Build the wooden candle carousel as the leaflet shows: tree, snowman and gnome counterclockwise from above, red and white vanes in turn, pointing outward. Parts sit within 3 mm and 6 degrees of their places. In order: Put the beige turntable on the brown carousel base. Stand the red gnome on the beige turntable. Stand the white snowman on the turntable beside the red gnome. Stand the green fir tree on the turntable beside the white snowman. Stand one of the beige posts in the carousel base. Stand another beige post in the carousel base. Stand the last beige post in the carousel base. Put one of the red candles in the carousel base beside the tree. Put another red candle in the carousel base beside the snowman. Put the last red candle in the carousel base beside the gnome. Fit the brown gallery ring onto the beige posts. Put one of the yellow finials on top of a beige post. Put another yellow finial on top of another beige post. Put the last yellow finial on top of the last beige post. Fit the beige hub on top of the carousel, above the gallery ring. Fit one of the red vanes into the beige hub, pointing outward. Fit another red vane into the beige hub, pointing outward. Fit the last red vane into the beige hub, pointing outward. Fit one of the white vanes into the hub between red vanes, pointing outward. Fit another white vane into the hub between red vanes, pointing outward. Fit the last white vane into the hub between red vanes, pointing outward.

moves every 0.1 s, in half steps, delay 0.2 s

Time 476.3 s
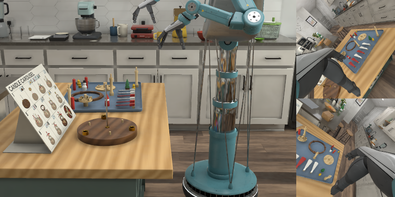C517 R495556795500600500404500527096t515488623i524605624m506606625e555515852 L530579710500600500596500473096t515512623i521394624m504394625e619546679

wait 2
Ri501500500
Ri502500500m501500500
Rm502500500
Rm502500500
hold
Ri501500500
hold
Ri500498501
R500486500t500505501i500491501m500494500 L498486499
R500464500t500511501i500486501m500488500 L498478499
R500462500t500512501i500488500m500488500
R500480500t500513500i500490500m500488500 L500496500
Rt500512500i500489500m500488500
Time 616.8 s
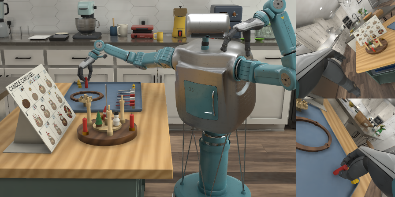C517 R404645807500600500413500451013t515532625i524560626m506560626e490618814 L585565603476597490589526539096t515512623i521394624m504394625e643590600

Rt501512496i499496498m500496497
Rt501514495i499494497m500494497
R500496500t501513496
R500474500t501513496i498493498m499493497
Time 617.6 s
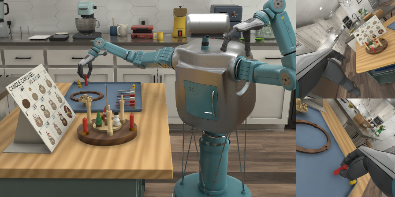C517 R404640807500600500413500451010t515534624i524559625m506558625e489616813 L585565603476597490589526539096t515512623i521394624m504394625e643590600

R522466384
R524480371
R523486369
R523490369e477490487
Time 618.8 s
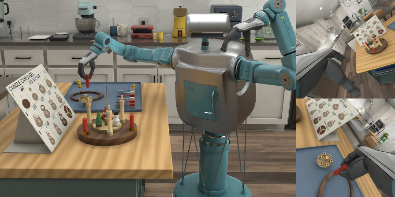C517 R420624730500600501413501451010t515534624i523559626m506558625e471601800 L585565603476597490589526539096t515512623i521394624m504394625e643590600

R541490374
R544490376e457450409
R546490377e464446404
R549490376e470448394
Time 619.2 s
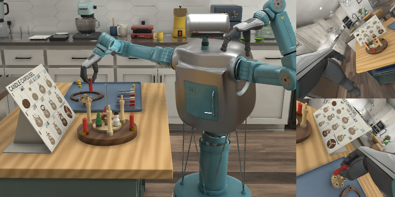C517 R429622703500600501413501451010t515534624i523559626m506558625e460591782 L585565603476597490589526539096t515512623i521394624m504394625e643590600

R551492377e478454387
R550496379e487464385
R548498382e497466386
R544506392
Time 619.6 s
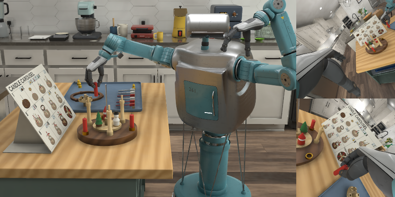C517 R440620676500600501413501451010t515534624i523559626m506558625e456581758 L585565603476597490589526539096t515512623i521394624m504394625e643590600

R539516410
R525534443t500512496
R510550474
R502548492
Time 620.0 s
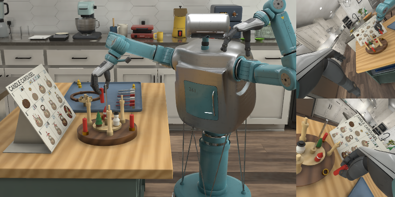C517 R449623655500600501413501451010t515534624i523559626m506558625e457578739 L585565603476597490589526539096t515512623i521394624m504394625e643590600

R501536498
R499520502
hold
hold
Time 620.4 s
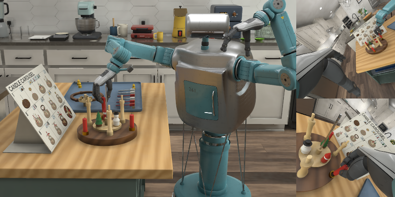C517 R450632653500600500413500451010t515534624i523559626m506558625e456582738 L585565603476597490589526539096t515512623i521394624m504394625e643590600

hold
R502500501496500503500
R502504501492500507500
R502508501493500508500
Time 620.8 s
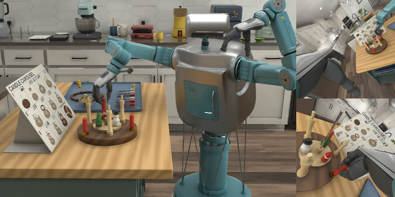C517 R450632653500600500413500451010t515534624i523559626m506558625e456582738 L585565603476597490589526539096t515512623i521394624m504394625e643590600

R502510501
R502510501
R500510500e501496498
R500508500
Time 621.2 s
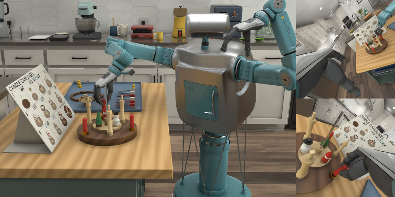C517 R450633653496600496413495451010t515534624i523559626m506558625e456583739 L585565603476597490589526539096t515512623i521394624m504394625e643590600

R500508500
R500510500
R500510500
R500510500
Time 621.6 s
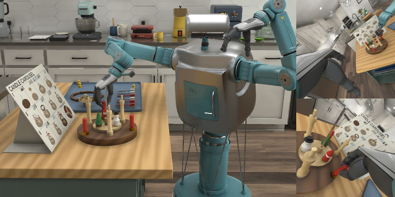C517 R450635653496600496413495451010t515534624i523559626m506558625e456583739 L585565603476597490589526539096t515512623i521394624m504394625e642590600

R500510500
R500510500
R500510500
R500508500
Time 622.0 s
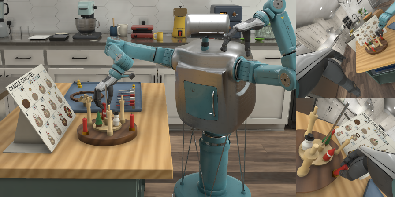C517 R450637653496600496413495451010t515534624i523559626m506558625e455584739 L585565603476597490589526539096t515512623i521394624m504394625e642590600

hold
hold
Rt500506499i500496499m500497499
Rt500499500i500499500m500499500
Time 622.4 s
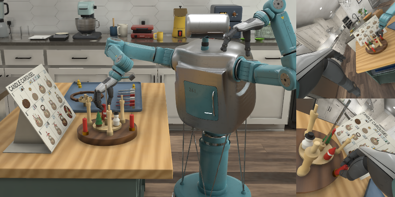C517 R450639653496600496413495451010t515534624i523559626m506558625e455585739 L585565603476597490589526539096t515512623i521394624m504394625e642590600

Ri500501500m500501500
Rt500499500i499502500m500502500
Rt500499500i500503500m500503500
Rt500498500i500503500m500503500
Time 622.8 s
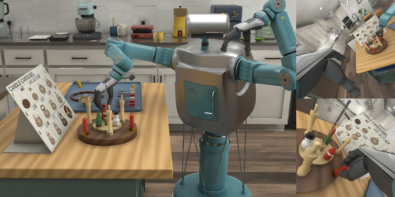C517 R450639653496600496413495451013t514531624i524559626m506559626e455585739 L585565603476597490589526539096t515512623i521394624m504394625e642590600

Rt500492500i500509500m500510500
Ri500509500
Rt501495500
hold
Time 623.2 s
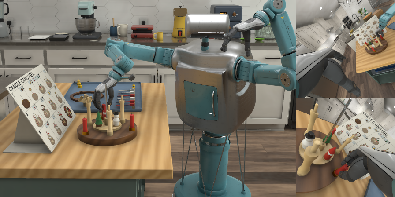C517 R450639653496600496413495451024t514527624i523566626m506566626e455585739 L585565603476597490589526539096t515512623i521394624m504394625e642590600

hold
hold
R500488500
R499464502
R494454519
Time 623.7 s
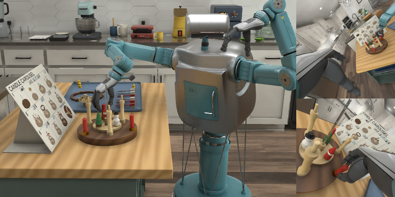C517 R450639653496600496413495451032t515524624i524571626m506570626e455585739 L585565603476597490589526539096t515512623i521394624m504394625e642590600

R479460550500496500500
R464474581501492498500e496502594
R454486603501488498500e501512622
R452496615501486498500
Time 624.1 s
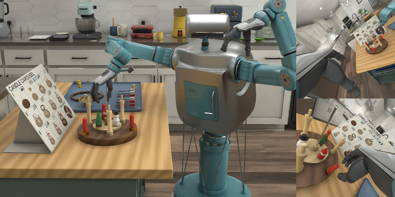C517 R447631660496600496414495450032t515524624i524571626m506570626e455583745 L585566603476597490589526539096t515512623i521394624m504394625e642590600

R450502619501484498500
R448502618501482498500
R448502618503482499500
R451502619503482499500
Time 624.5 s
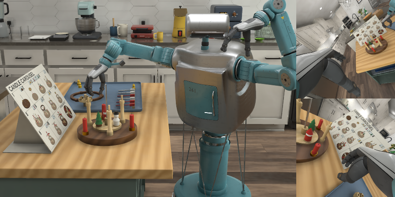C517 R435630688498600496421496439032t515524624i524571626m506570626e458591778 L585565603476597490589526539096t515512623i521394624m504394625e643590600

R453504620503482499500
R459504622503480499500
R466504623503480499500
R474502625503480499500e555544554
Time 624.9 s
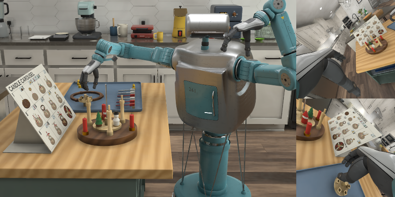C517 R425630710499600497429497430032t515524624i524571626m506570626e466598794 L585565603476597490589526539096t515512623i521394624m504394625e643590600

R480502626503480499500e551546544
R489504627503482499500
R498504627503482499500
R505504626503484499500
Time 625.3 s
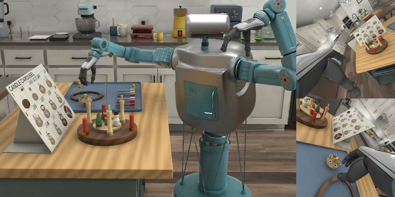C517 R420631740500600498441498419032t515524624i524571626m506570626e480609808 L585565603476597490589526539096t515512623i521394624m504394625e643590600

R509506624503486499500e540526522
R512514614503486499500e536524518
R511522600503488499500e532522513
R507534573504492500500
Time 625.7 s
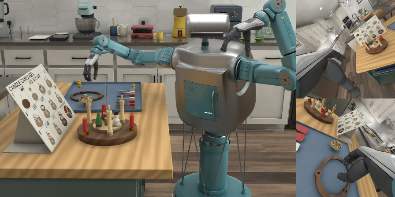C517 R421633767500600498450498413032t515524624i524571626m506570626e490615814 L585565603476597490589526539096t515512623i521394624m504394625e643590600

R503550536
R500552512
R501542503
R500526500
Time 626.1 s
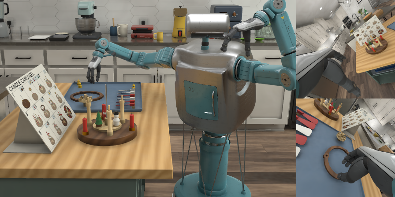C517 R422642777500600500453500412032t515524624i524571626m506570626e495619816 L585565603476597490589526539096t515512623i521394624m504394625e643590600

R500512500
hold
hold
hold
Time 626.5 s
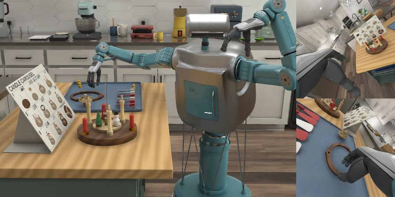C517 R422645777500600500453500412032t515524624i524571626m506570626e496619816 L585565603476597490589526539096t515512623i521394624m504394625e643590600

R501516498
R501532498e505514498
R500538500
R498538499
R500532500
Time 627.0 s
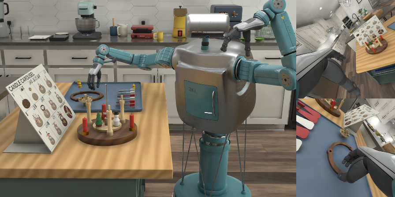C517 R422651777500600500453500412032t515524624i524571626m506570626e497621816 L585565603476597490589526539096t515512623i521394624m504394625e643590600

R500522500
R500510500
R500504500
hold
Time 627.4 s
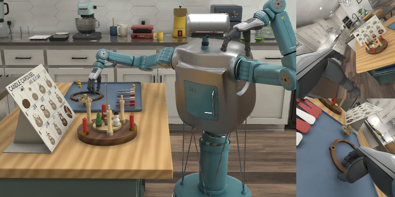C517 R422656777500600500453500412032t515524624i524571626m506570626e498622816 L585565603476597490589526539096t515512623i521394624m504394625e643590600

Rm501500500
Rt500503500i500496500m501497500
Rt500505500i500494500m500494500
Rt500505500i500494500
Rt500504500i500493500m500494500
Rt500504500i500493500m500494500
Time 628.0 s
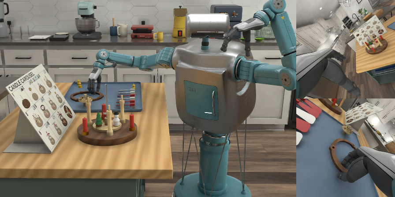C517 R422656777500600500453500412026t515526624i524568626m507567626e498622816 L585565603476597490589526539096t515512623i521394624m504394625e643590600

Rt500504500i500493499m500494499
Rt500504500i500493499m500494499
Rt500505499i500496499m500497499
Rt501516495i498492497m500493497
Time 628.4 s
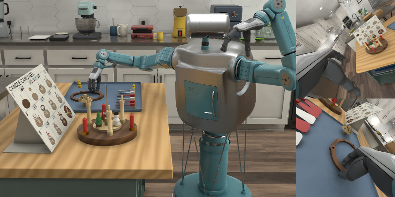C517 R422656777500600500453500412014t515530625i524559626m506560626e498622816 L585565603476597490589526539096t515512623i521394624m504394625e643590600

Rt502526490i497488495m499489494
Rt503528488i497486494m499488493
R500500500t503528488i498485494m499486493
hold
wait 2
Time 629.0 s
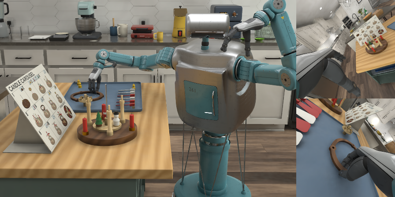C517 R422656777500600500453500412011t515532624i524558625m507559625e498622816 L585565603476597490589526539096t515512623i521394624m504394625e643590600

R500476500500512500500
R500454500500524500500
R500446500500540500500e510496506
R500446500500552500500e514494508
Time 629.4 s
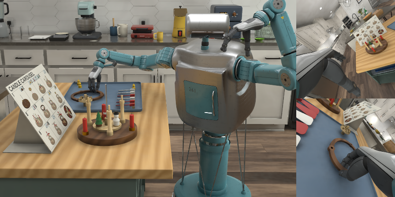C517 R422651777500600500446500416011t515533624i525558625m508559625e499621817 L585565603476597490589526539096t515512623i521394624m504394625e643590600

R500444500500556500500e509488508
R500444500500552500500e502484505
R498442499500532500500e493488501
R500436500498512499500
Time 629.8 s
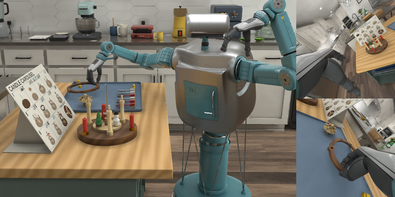C517 R422639777500600500418500443011t515533624i525558625m508559625e500619818 L585565603476597490589526539096t515512623i521394624m504394625e642590600

R500418500t505527489
R501400498500500500500
R497380496e441460478
R497370494500498500500e427456466
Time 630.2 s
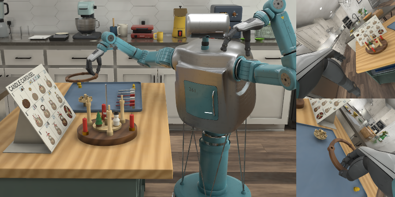C517 R422625777501600500415500447011t516533624i525558625m508559625e497616818 L585565603476597490589526539096t515512623i521394624m504394625e643590600

R489368482500494500500e419444452 Le503496502
R481372469500488500500e414434436
R469386444501480503500
R458404424501476503500
